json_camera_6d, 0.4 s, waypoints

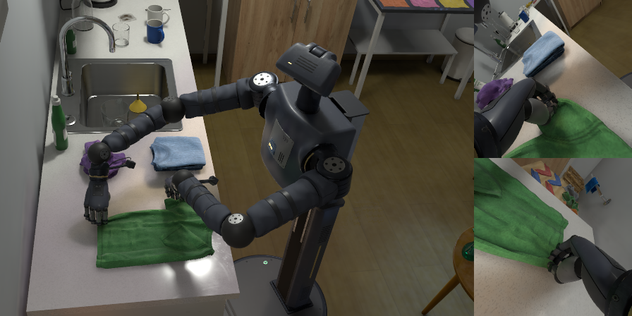R -442 200 1841, -11 74 66, 8 67 -74, 0, tips 18 46 120, 21 61 124, 4 58 124, -12 58 122, -28 60 109. L -196 145 1944, -11 74 67, 20 67 -71, 0, tips 16 -49 118, 20 -60 124, 4 -56 123, -12 -57 122, -27 -59 109. Base. Camera 1434, 11 -74 -66
{"right": {"position": [-0.442, 0.200, 1.841], "rotation": [0.990, 0.028, 0.139, 0.085, 0.670, -0.737], "gripper": 0.000, "thumb": [0.018, 0.046, 0.120], "index": [0.021, 0.061, 0.124], "middle": [0.004, 0.058, 0.124], "ring": [-0.012, 0.058, 0.122], "little": [-0.028, 0.060, 0.109]}, "left": {"position": [-0.196, 0.145, 1.944], "rotation": [0.972, -0.056, 0.226, 0.204, 0.673, -0.711], "gripper": 0.000, "thumb": [0.016, -0.049, 0.118], "index": [0.020, -0.060, 0.124], "middle": [0.004, -0.056, 0.123], "ring": [-0.012, -0.057, 0.122], "little": [-0.027, -0.059, 0.109]}, "base": [0.000, 0.000, 0.000]}

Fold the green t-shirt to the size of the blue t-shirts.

{"right": {"position": [-0.442, 0.206, 1.841], "rotation": [0.990, 0.023, 0.137, 0.086, 0.675, -0.733], "gripper": 0.000, "thumb": [0.021, 0.075, 0.102], "index": [0.020, 0.038, 0.115], "middle": [0.004, 0.048, 0.120], "ring": [-0.012, 0.055, 0.122], "little": [-0.028, 0.057, 0.109]}, "left": {"position": [-0.196, 0.151, 1.942], "rotation": [0.973, -0.058, 0.225, 0.205, 0.668, -0.715], "gripper": 0.000, "thumb": [0.020, -0.074, 0.103], "index": [0.020, -0.036, 0.115], "middle": [0.005, -0.048, 0.120], "ring": [-0.012, -0.054, 0.122], "little": [-0.027, -0.057, 0.109]}, "base": [0.000, 0.000, 0.000]}
